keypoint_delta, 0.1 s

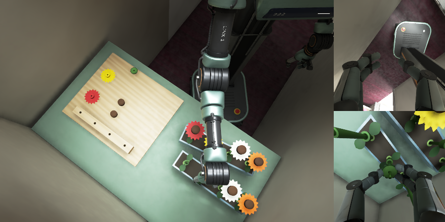R 163 999 -4, 3 100 -3, 94 -2 33, 23, tips 0 -21 145, 12 20 146, -12 18 147. L 673 1156 554, 3 100 0, -100 3 -4, 39, tips 0 29 145, 12 -28 147, -12 -28 147. Base. Camera 1168, 1 97 25, 100 -1 0

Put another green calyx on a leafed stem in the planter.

R500505500514500504486501494t500507498i500494498m500496498 L500500500496500500505500500t500501501i500500500m500500500 B500500500
